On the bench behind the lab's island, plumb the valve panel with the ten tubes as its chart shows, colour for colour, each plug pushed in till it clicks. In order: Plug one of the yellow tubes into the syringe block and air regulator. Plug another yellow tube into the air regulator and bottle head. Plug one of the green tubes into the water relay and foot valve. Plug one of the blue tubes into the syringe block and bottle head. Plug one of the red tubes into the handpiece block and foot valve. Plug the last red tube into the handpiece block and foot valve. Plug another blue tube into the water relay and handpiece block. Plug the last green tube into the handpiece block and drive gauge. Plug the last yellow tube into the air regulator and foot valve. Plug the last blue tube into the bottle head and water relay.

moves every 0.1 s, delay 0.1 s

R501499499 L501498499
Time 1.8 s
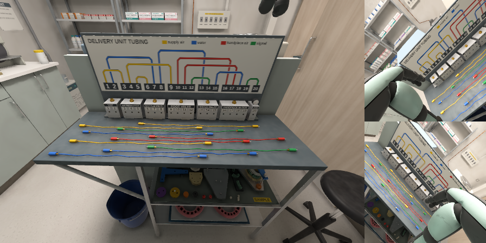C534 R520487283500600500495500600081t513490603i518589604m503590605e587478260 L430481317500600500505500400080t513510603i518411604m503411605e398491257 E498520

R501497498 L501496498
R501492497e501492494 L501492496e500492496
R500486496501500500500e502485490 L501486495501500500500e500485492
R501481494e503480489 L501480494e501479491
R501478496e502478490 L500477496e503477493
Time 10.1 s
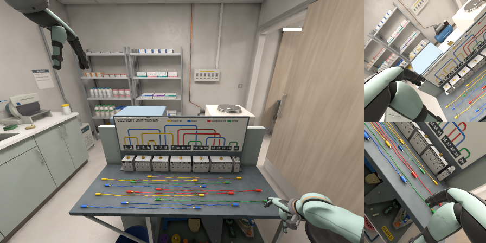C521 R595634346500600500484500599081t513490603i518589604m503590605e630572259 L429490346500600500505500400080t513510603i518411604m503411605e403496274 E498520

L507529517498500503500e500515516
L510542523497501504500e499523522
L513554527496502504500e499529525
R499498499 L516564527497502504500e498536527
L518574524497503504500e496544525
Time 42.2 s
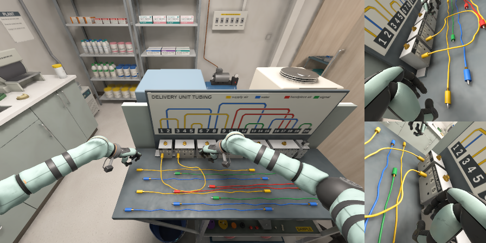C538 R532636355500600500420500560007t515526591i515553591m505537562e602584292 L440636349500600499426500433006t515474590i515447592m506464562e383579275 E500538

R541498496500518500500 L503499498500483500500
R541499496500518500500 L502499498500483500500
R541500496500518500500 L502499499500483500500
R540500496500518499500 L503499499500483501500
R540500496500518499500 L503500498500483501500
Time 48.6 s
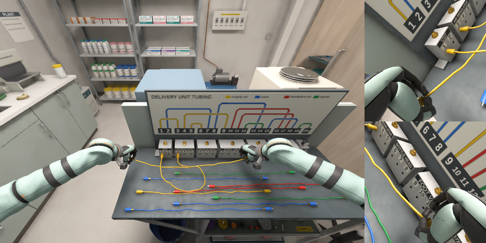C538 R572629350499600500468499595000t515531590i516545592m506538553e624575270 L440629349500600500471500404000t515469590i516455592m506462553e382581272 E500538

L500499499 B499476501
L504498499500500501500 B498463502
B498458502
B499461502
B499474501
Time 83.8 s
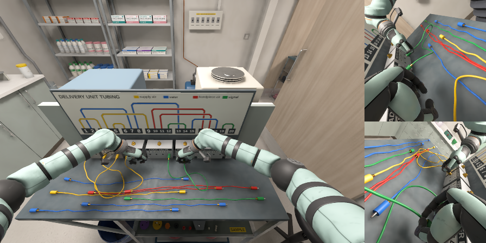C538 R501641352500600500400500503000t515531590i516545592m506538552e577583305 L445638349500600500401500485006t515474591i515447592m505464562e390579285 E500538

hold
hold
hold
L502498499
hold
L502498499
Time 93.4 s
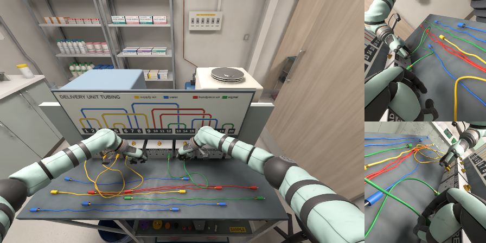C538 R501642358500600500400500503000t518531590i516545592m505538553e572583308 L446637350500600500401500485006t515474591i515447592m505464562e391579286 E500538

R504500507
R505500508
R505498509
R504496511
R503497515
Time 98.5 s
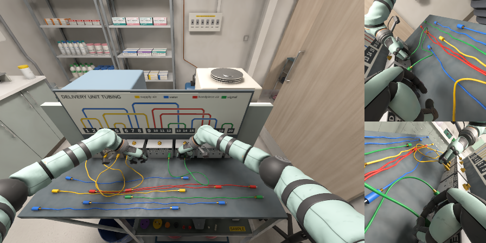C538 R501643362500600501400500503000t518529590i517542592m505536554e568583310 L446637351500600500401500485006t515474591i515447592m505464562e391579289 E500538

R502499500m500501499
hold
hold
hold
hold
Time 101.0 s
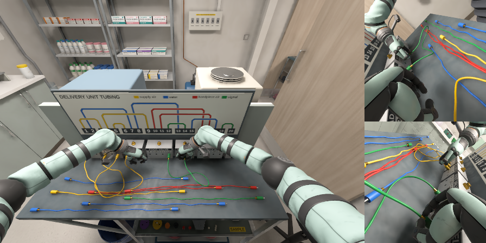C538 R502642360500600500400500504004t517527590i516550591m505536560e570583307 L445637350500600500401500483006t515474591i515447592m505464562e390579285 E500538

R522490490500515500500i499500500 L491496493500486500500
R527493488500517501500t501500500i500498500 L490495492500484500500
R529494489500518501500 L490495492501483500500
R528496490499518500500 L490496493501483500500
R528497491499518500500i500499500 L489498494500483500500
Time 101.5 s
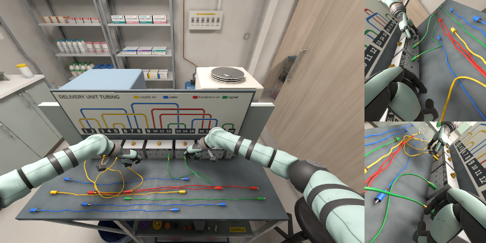C538 R513637355500600501405500530007t514525591i515554592m505537563e589581302 L440636346500600500409500458006t515474591i515447592m505464562e383576277 E500538

R528498492500518500500 L488498494499483500500
R527498491500518500500 L488498494500483500500
R527498491499518500500 L489498494500484500500
R528499491500518500500 L489498493500484500500
R528499491500518500500 L489498493500483500500
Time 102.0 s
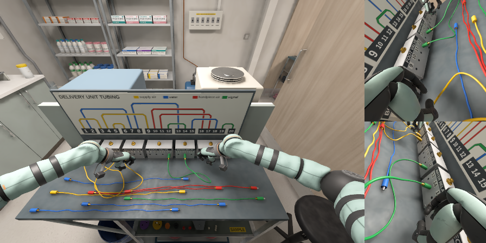C538 R529637351500600500421500561007t515526591i515553592m505537563e604579293 L434636343500600500428500431006t515474591i515447592m505464562e377573270 E500538

R527498491500518500500 L489498493500483500500
R527498491500519500500 L489499493500483500500
R528499491500519500500 L489499494500483500500
R528499491500518500500 L489498494500483501500
R527498491500518500500 L489498494500483501500
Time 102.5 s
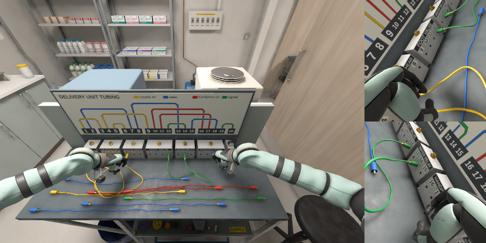C538 R544636347500600500448500585007t515526591i515553592m505537563e614580282 L427635340501600500454500411006t515474591i515447592m505464562e373572263 E500538

R527498491500518500500 L489498493500484500500
R527498491500518500500 L489498493500484500500
R527498492500518500500 L489498494500483500500
R525498492500517499500 L490498494500484500500
R520498493500513499500 L492498495500488500500
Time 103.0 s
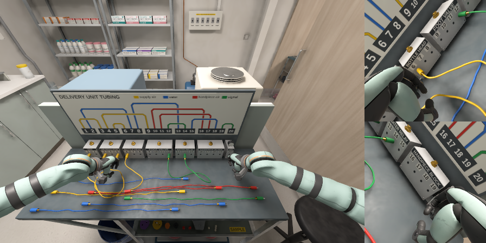C538 R559636343499600500480500598007t515526591i515553592m505537563e621580272 L421635337500600500485500401006t515474591i515447592m505464562e372574257 E500538

R514498495500509500500 L495498497500493500500
R507499497 L497499498500496501500
hold
L500499499500500500500
hold
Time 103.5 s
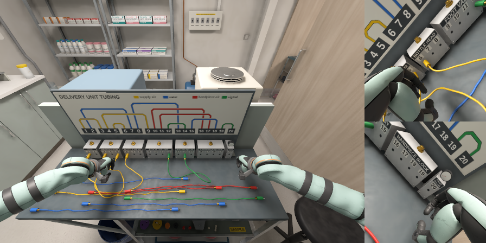C538 R566636341499600500494500600007t515526591i515553592m505537563e623579268 L418635336500600500498500400006t515474591i515447592m505464562e372575255 E500538

hold
hold
R499499499
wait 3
B500503500
B500512500
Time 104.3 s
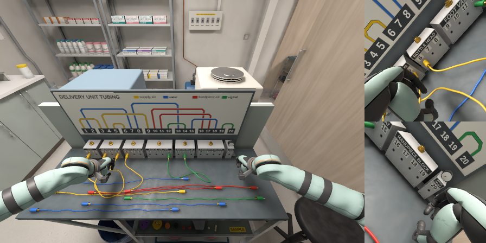C538 R565636341500600500494500600007t515526591i515553592m505537563e622580269 L418635336500600500498500400006t515474591i515447592m505464562e372575255 E500538

L498499499 B500525500
B500538500
B500548501
B500555501
B500560501
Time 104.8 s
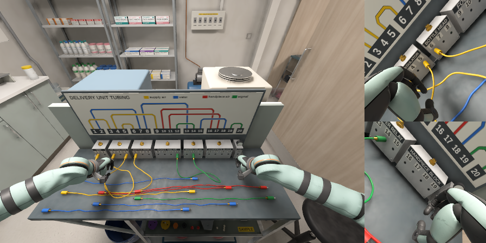C538 R564636341499600500494500600007t515526591i515553592m505537563e620580269 L416635336500600500498500400006t515474591i515447592m505464562e370575255 E500538

B500561500
B500559500
B500554501
B500546501
B500537500
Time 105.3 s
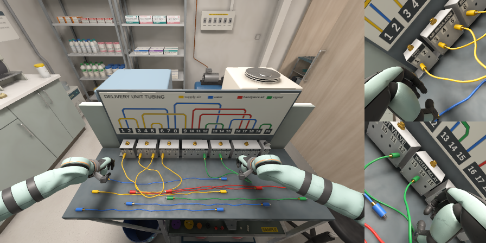C538 R566636341500600500494500600007t515526591i515553592m505537563e624580269 L418635336500600500498500400006t515474591i515447592m505464562e373575255 E500538

B500525500
B500512500
hold
hold
hold
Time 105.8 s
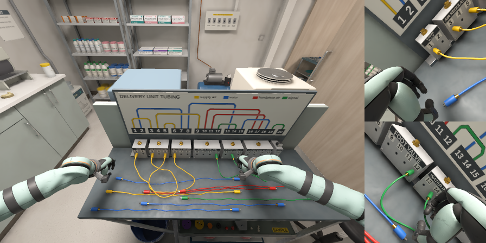C538 R567636341500600500494500600007t515526591i515553592m505537563e625579268 L419635336500600500498500400006t515474591i515447592m505464562e374575256 E500538

hold
hold
hold
hold
hold
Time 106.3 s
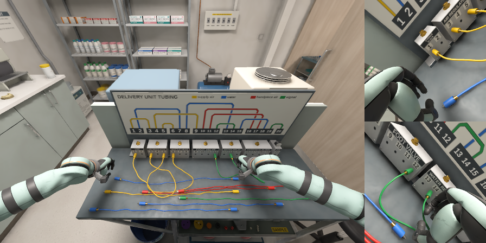C538 R566636341500600500494500600007t515526591i515553592m505537563e623580269 L418635336500600500498500400006t515474591i515447592m505464562e372575255 E500538

hold
R498505497 L505505499500503500500
R494512495500501500500 L509514498500505500500
R491517494500502500500 L511520498500507500500
R490520493500503500500 L513523499500509500500
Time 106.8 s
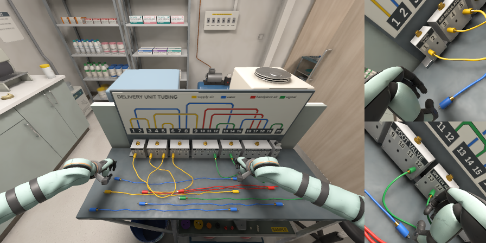C538 R564639340499600500495500600007t515526591i515553592m505537563e621582268 L420638336500600500494500400006t515474591i515447592m505464562e373577256 E500538

R491521493 L512524499501508500500
R493521494 L509522498501505500500
R497517496501501500500 L505518498500503500500
R500513498 L502513499
R501507499 L500506499
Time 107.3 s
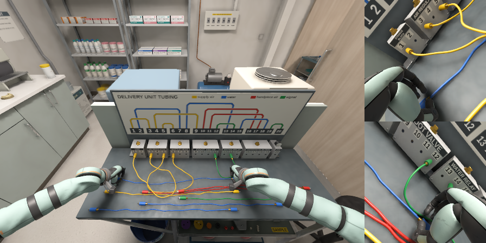C538 R560650337499600500498500600007t515526591i515553592m505537563e616591266 L425651336500600500482500402006t515474591i515447592m505464562e377585256 E500538

L500501499
hold
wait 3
L500498500
R500498500
hold
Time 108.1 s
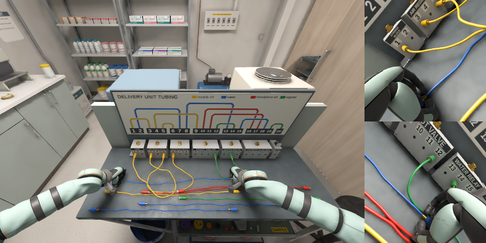C538 R560652337499600500498500600007t515526591i515553592m505537563e616592266 L425653336500600500482500402006t515474591i515447592m505464562e378586256 E500538

hold
hold
Rt500504500i501495500 Lt500496500i501505500
hold
Ri501495500 Li500505500
Rt500503500i500495500 Lt500497500i500505500
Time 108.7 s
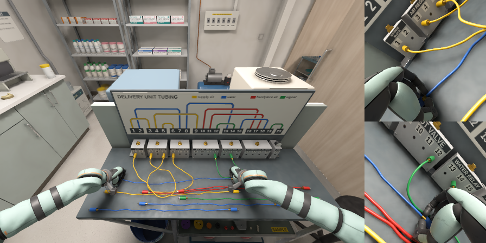C538 R560652337499600500498500600002t515529591i516549592m505537563e616592266 L425653336500600500482500402001t515471591i516451592m505464562e378586257 E500538

Ri500495500 Li500505500
Rt500503500i501495500 Lt500497499i501505499
Rt500499499i500499499 Lt500499499i501502499
Rt500502498i500497498m500500499 Lt500496498i501504498m500500499
Rt500504497i500496496m500500497 Lt500494496i501506496m500500497
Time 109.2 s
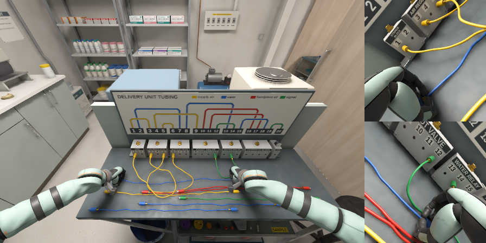C538 R560652337499600500498500600000t515530591i516545592m505537563e616592266 L425653336500600500482500402000t515470591i516455592m505464562e378586257 E500538

Rt501505497
Rt500506497i501495497m500500497 Lm500500497
Rm500500497 Lm500500497
hold
Rm500500497 Lm500500497
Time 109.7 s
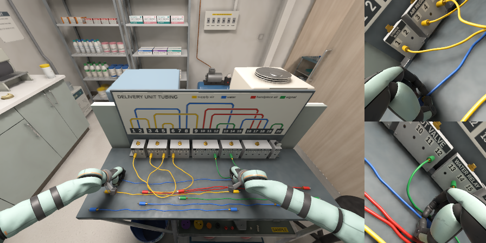C538 R560652337499600500498500600000t514530590i516545592m506537558e616592266 L425653336500600500482500402000t515469590i516456591m505464558e378586257 E500538

R499494499 L501494499
R497486498 L503486498
R499477502500496500500t501505498i501494497m500500498 L506478502500501500500m500500498
R503471511500491500500 L510471510500503500500
R507470519499487500500 L514467519500506500500
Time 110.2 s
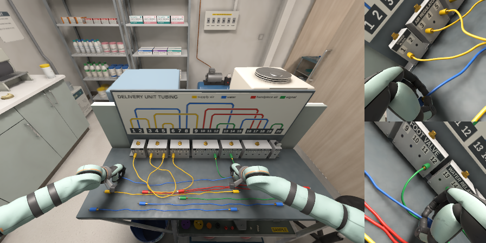C538 R560645339500600500494500600000t514531590i516545592m506537555e617589267 L427646337500600500481500402000t515469590i516456591m505464555e377584258 E500538

R509473523499484500500m500501498 L517466527500510500500m500499498
R504477521500482500500 L516473526500513500500
R495483516500482500500 L512483517500515500500
R484489510500482500500 L509491508500516500500
R473494504501482500500 L507496502501516499500
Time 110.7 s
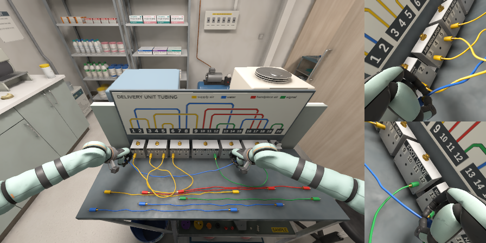C538 R560634349500600499463501593000t515531590i516545592m506538553e620576275 L434633348499600500459499409000t515469590i516456591m505463553e378577270 E500538

R467498501501482500500e488500518 L506500500501517499500
R465500500500482501500 L505501500500517500500
R465501500500483501500 L506501500500517500500
R465502500500483500500 L507500500500517500500
R465501500500482500500 L506501500500517500500
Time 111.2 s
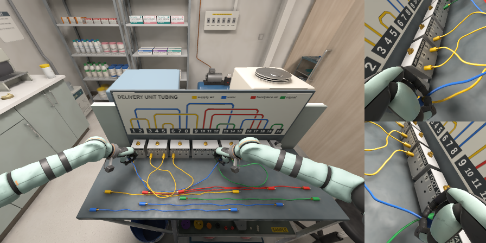C538 R541634350500600500434500575000t515531590i516545592m506538553e614576286 L438634349500600500432500427000t515469590i516456591m505463553e380574275 E500538

R465500499500482500500 L506501500500517500500
R465500499500482500500 L506501499500517500500
R465501499500483500500 L506500499500517500500
R466501499500483501500 L506500500500517500500
R466500500500482501500 L507501500500517500500
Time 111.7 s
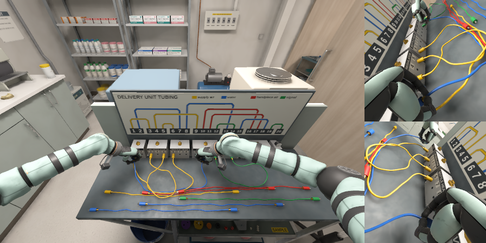C538 R521635350500600500412500548000t514531590i516545592m506538553e601578296 L441635350500600500412500453000t515469590i516456591m505463553e383575279 E500538

R465500500500482500500 L507500500500517500500
R465501500500482500500 L507500500500517500500
R466501500501483500500 L506502500500516500500
R467501500501483500500 L506502500500515500500
R474505502500487500500 L505505502500512500500
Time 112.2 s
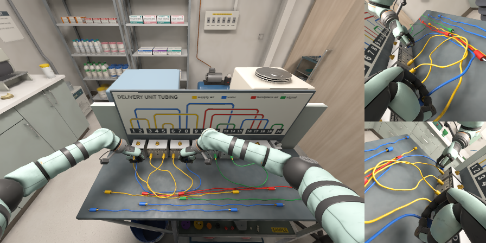C538 R502637350500600500401500515000t514531590i516545592m506538553e584580304 L445637350501600500401501484000t515469590i516456591m505463553e389578285 E500538

R485511505500493501500 L503511506500507501500
R494511505501497501500 L502510506500503501500
R499505502501499500500 L502504502
hold
L501498498501500500500
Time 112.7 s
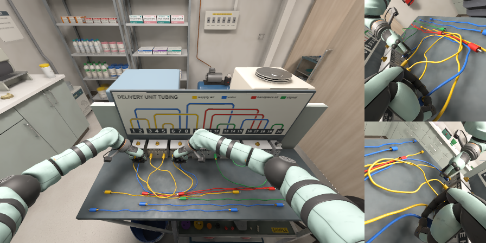C538 R496642353500600500400500504000t514531590i516545592m506538553e572582306 L446641353500600499400500493000t515469590i516456591m505463553e395581289 E500538

R501498499
hold
hold
R501500500498501500500 L501499499
R502501500495502500500 L500500499
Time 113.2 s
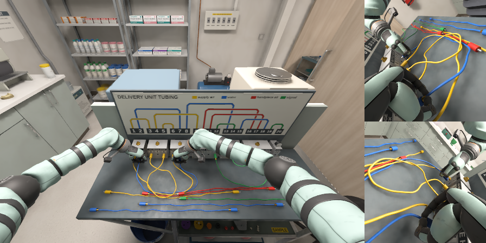C538 R496642353500600499400500505000t514531590i516545592m506538553e572582306 L446641353500600500400500494000t515469590i516456591m505463553e395581289 E500538

R501502500494502500500 L500501499
R501502500494502500500 L500501499
R501501500496501500500
hold
R501498499
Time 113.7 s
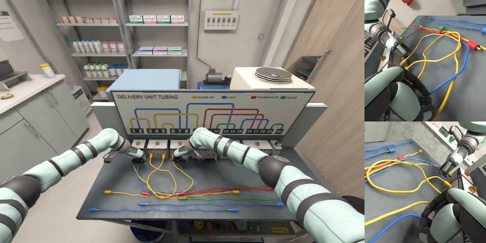C538 R496643353500599490400501507000t514531590i516545592m506538553e568583307 L446643353500600500400500494000t515469590i516456591m505463553e396581288 E500538

R501498499500501500500
hold
R501498499500500500500
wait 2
L502498498
hold
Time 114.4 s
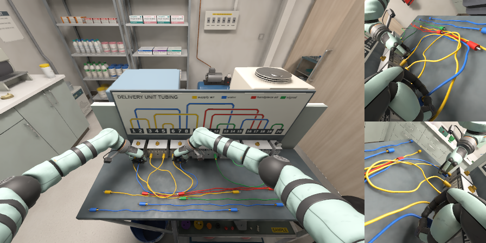C538 R496643353500599490400501508000t514531590i516545592m506538553e568582307 L446642353500600500400500494000t515469590i516456591m505463553e396581288 E500538

hold
L501498500
R501498501 L501499502
R501498502 L501499503
R500499502 L500498502
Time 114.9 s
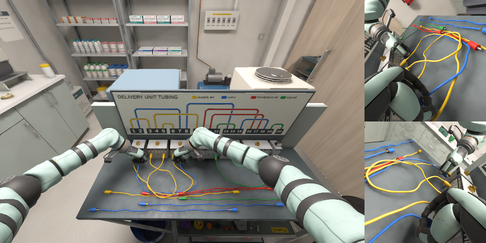C538 R496643354500599490400501508000t514531590i516545592m506538553e567582307 L446643353500600500400500494000t515469590i516456591m505463553e396581289 E500538

R500499502 L500498502
R501498502 L501498502
R501498503 L501498502
R501498503 L500498503500500501500
R500495503500500502500 L501499505500500505500
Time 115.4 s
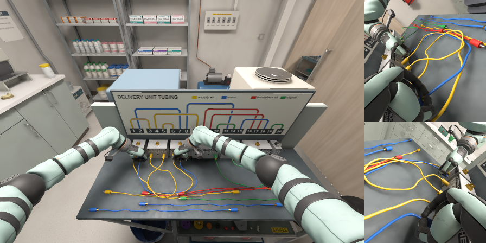C538 R496643356500599489400501508000t515531590i516545592m506538553e565582307 L446643355500600500400500493000t515469590i516456591m505463553e397581290 E500538

R500493505500500503500 L502499507500500508500
R501496508500500503500 L502499510500500511500
R501499510500500503500 L502499512500500512500
R502500512500500502500 L501500512500500508500
R503499513 L500500512
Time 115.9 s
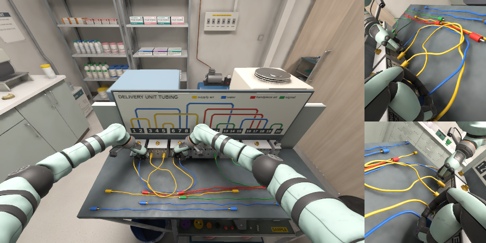C538 R495642359496599489400497507000t516530590i516545592m506538553e562582309 L446643359485599500401485494000t516470590i516456591m505463553e402579297 E500538

R503499512 L501500510
hold
hold
L500500507
R502500505 L500499504
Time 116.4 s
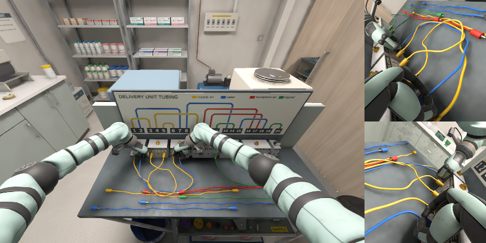C538 R495642361495599490400496507000t516530590i516544592m506538553e560582311 L446643362482598500402482494000t517470590i516456591m505463553e404578300 E500538

R502500501 L501499500
R502500500 L501499500
hold
hold
R502499499 L501499498t500494498i501505498
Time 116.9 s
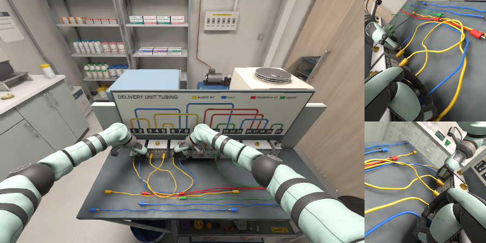C538 R495642359495599490400496507000t516530590i516544592m506538553e563582308 L445643359482598500402482494000t516470590i516456591m505463553e402578296 E500538

R502499497t499503499i500498498m500499502 L501499496t499497499i500502499m500500502
R501499497t500499500i500504499m500500505 Lt499501500i499496500m500501506
R502497497t499496501i499508500m500498507 L501497496t500504500i499492500m500501507
R504489495500501500500t499495501i499508500m500499506 L501489494500499500500t500504501i499492500m500500505
R507482493500503500500m500500505 L500482492500497500500t500504501m500499503
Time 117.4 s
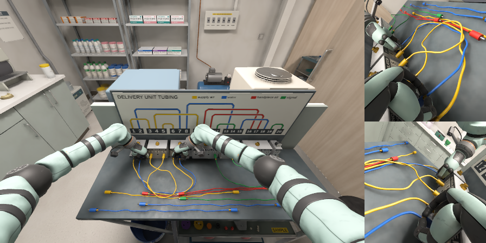C538 R496642358495599489400496508000t515530590i516548591m506537557e565582307 L446643357482598500402482494001t515471590i516452591m506464558e400578294 E500538

R520485490501509500500t500498500 L500484488501491499500t500502500m500500503
R533492487501515499500 L500491485502485498500e480493487
R539496485500518499500e551494486 L500494483501482498500
R540497485500518499500 L499495483501482498500
R540497485500518499500 L499496484502482498500
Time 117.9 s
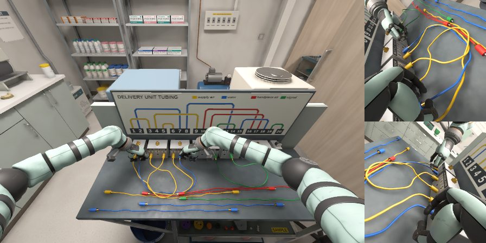C538 R508637353495600492404497528007t515526591i515553591m506537562e586580303 L445637351484599498405485473007t515474590i515447591m506464562e390574288 E500538

R539497486500518499500 L498497484502482498500
R539497486500518499500 L498498483501482498500
R539498486500518499500 L498498483501482498500
R539499486500518498500 L499498483501482498500
R539499486500518498500 L499498483501482498500
